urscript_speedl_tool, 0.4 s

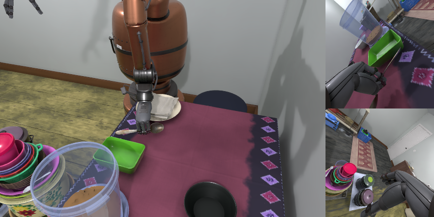R -512 215 888, 0 100 0, -90 0 -44, 81, tips 13 -10 103, 18 89 104, 3 90 105, -11 90 102. L -89 584 637, 0 100 -1, 2 1 100, 0, tips 13 -39 102, 19 -44 104, 3 -40 104, -10 -38 101. Camera 617, -1 60 80, 100 2 0

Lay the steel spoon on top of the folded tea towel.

speedl(in_tool([0.000, 0.000, 0.000, 0.00, 0.00, 0.00]), a=5) # right
rq_move(0) # right
set_thumb([0.000, 0.000, 0.000]) # right
set_index([0.000, 0.000, 0.000]) # right
set_middle([0.000, 0.000, 0.000]) # right
set_ring([0.000, 0.000, 0.000]) # right
speedl(in_tool([-0.014, 0.049, -0.080, 0.00, 0.00, -0.01]), a=5) # left
rq_move(255) # left
set_thumb([0.000, 0.000, 0.000]) # left
set_index([0.000, 0.000, 0.000]) # left
set_middle([0.000, 0.000, 0.000]) # left
set_ring([0.000, 0.000, 0.000]) # left
